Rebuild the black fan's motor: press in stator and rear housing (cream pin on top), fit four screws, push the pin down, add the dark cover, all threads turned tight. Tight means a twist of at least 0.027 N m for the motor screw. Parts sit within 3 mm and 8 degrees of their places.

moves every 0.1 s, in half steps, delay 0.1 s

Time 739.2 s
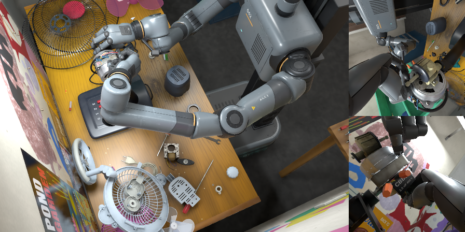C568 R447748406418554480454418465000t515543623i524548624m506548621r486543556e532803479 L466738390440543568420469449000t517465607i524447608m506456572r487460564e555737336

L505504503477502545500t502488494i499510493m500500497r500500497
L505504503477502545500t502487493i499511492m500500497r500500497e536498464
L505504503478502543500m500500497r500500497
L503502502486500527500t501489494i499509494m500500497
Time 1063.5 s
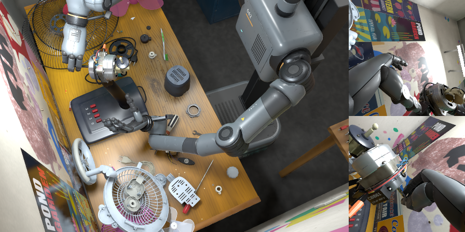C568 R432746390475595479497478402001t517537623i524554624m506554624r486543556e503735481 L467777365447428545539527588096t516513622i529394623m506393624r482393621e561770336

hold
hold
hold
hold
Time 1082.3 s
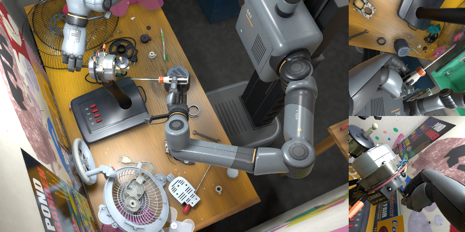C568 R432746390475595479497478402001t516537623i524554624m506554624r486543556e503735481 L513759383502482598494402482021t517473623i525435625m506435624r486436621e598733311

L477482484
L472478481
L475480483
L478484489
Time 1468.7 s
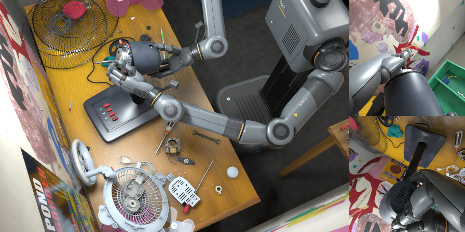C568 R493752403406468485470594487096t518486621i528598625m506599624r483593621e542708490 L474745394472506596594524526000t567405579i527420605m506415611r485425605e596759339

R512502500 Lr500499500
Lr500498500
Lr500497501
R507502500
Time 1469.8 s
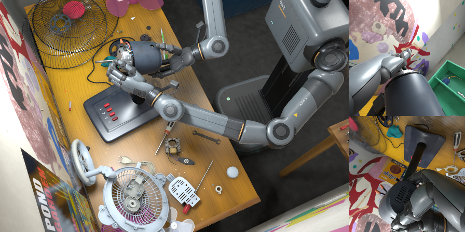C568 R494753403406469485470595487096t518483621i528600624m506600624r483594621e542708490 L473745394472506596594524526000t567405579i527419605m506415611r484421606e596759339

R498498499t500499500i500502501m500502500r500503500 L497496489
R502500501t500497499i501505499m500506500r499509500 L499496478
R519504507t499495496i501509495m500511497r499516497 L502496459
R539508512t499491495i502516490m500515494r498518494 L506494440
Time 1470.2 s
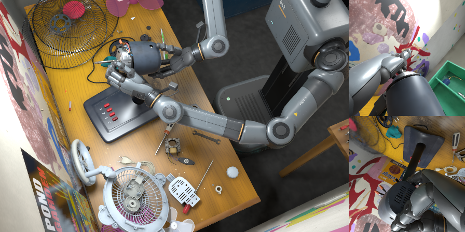C568 R495753403406469485471595487096t518481620i529605624m506605624r483601621e542708490 L473744390472506596594524526000t567405579i527419605m506415611r484421606e596757338

R553512516t499489494i502517489m500516491r499514493 L512492426
R559512522i501510492r499512493e504492500 L521492419
R567506541t500497498m500505496e505488515 L536498414
R571500557e506484529 L549502415
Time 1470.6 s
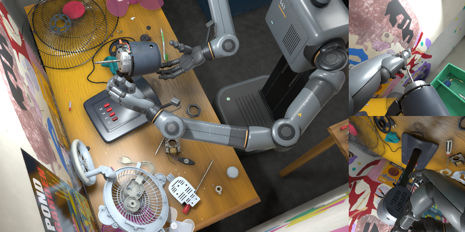C568 R506755407406469484471595487096t517470614i531621614m506622615r481620613e542707492 L476743374472506596594524526000t567405579i527419605m506415611r484421606e601754333

R562496556 L547502430
R544496543 L535500454
R520496524 L516500477
hold
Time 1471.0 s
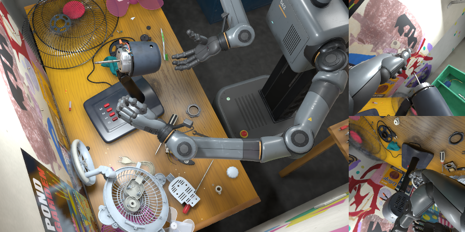C568 R518755417406469484471595487096t517470613i531622613m506623615r480622612e543705497 L485743361472506596593524526000t567405579i527419605m506415611r484421606e608753329

hold
hold
hold
hold
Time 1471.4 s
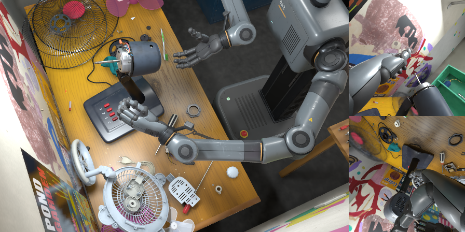C568 R518755418406469485471595487096t517470613i531622613m506623615r480622612e543705497 L484743360472506596594524526000t567405579i527419605m506415611r484421606e608753329

hold
hold
hold
hold
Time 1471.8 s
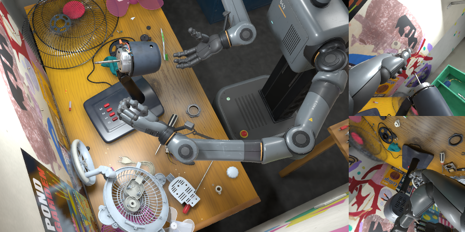C568 R518755418406469485471595487096t517470613i531622613m506623615r480622612e543705497 L484743360472506596594524526000t567405579i527419605m506415611r484421606e608753329

hold
L500500500
hold
hold
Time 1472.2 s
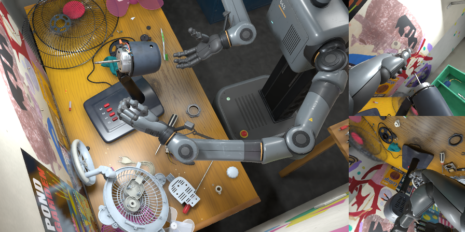C568 R518755418406469485471595487096t517470613i531622613m506623615r480622612e543705497 L484743360472506596594524526000t567405579i527419605m506415611r484421606e608753329

done
